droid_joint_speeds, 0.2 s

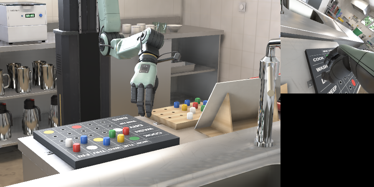R joints 6 6 100 -26 -78 43, 593 -130 67, 2 -1 -100, 64 -77 2, 30, tips 19 32 148, 31 81 150, 8 81 149, -14 48 80. Torso joints 784. Camera 1855 -1032 511, -80 55 -24, 57 82 1

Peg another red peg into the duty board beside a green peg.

[-0.59, -0.04, 0.05, -0.25, -0.27, 0.50, 0.74, 0.000, 0.000, 0.000, 0.000, 0.000, 0.000, 0.000, 0.000, 0.000, 0.000, 0.000, 0.000, 0.000]
